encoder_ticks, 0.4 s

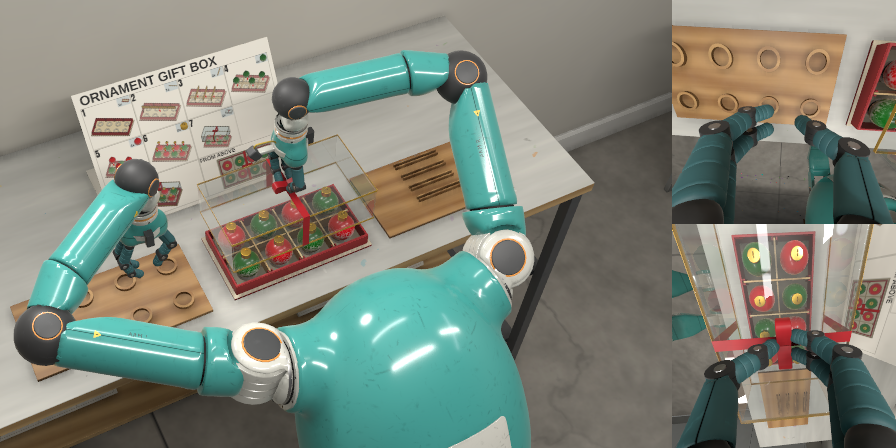R joints 153 47 -94 98 122 -84 78, 449 0 196, 6 0 -100, 100 0 6, 10, tips 0 -14 145, 12 14 146, -12 14 146. L joints 118 95 -70 120 -72 97 -36, 430 301 132, 1 4 -100, 0 -100 -4, 23, tips 0 21 145, 12 -19 146, -12 -19 147. Torso joints 360. Base. Camera -585 524 1543, 53 -33 -79, -47 -88 5
3785,2588,981,3162,3435,1092,2937,10,0,-14,145,12,14,146,-12,14,146,3390,3127,1250,3410,1232,3150,1633,23,0,21,145,12,-19,146,-12,-19,147,360,0,0,2048

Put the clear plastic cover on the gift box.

3745,2584,968,3205,3392,1142,2966,0,0,3,136,12,-1,140,-12,0,140,3390,3128,1250,3411,1232,3150,1633,22,0,21,145,12,-19,146,-12,-19,147,360,0,0,2048
